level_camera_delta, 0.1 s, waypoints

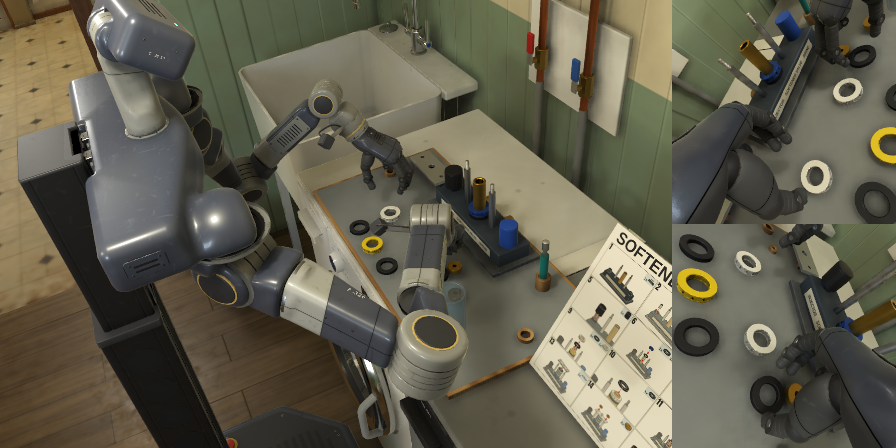R 66 942 966, 0 100 0, 23 0 97, 51, tips 15 14 125, 24 80 126, 6 80 126, -10 40 66, -22 39 59. L -18 887 1170, 0 100 0, -95 0 31, 51, tips 15 -14 125, 24 -80 125, 6 -80 126, -10 -40 66, -22 -39 60. Base. Camera 1839, -9 64 76, 99 15 0

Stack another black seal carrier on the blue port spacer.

R501500499500500500501t500499500i500500500m500499500r500500500l500501499 L500551499501501501499t500500500i500500500m500500500r500499499l500500500 B500500500
